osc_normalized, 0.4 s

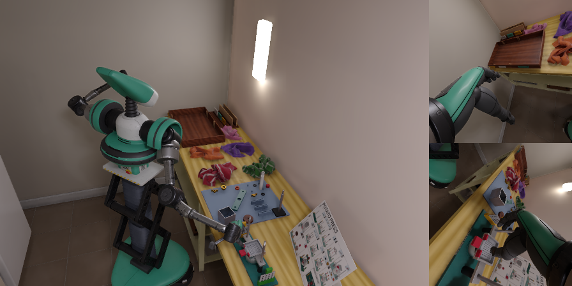R -84 -687 975, 36 -36 -86, 69 73 -1, 51, tips 15 14 125, 24 80 126, 6 80 126, -10 40 66, -21 39 59. L 393 314 1250, 0 0 -100, -100 0 0, 96, tips 15 12 123, 21 -106 124, 4 -106 125, -13 -107 122, -28 -104 102. Base. Camera -960 -1010 2044, 75 41 -52, 50 -87 4

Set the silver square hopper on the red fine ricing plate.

[0.241, 0.198, 0.014, 0.145, 0.069, -0.404, -0.81, 0.001, -0.077, 0.001, 0.000, 0.077, 0.001, 0.000, 0.073, 0.001, 0.000, 0.000, 0.000, 0.000, 0.000, 0.000, 0.000, 0.000, 0.000, 0.000, 0.000, 0.000, -1.00, 0.000, 0.000, 0.000, 0.000, 0.000, 0.000, 0.000, 0.000, 0.000, 0.000, 0.000, 0.000, 0.000, 0.000, 0.000, 0.000, 0.000, 0.000]
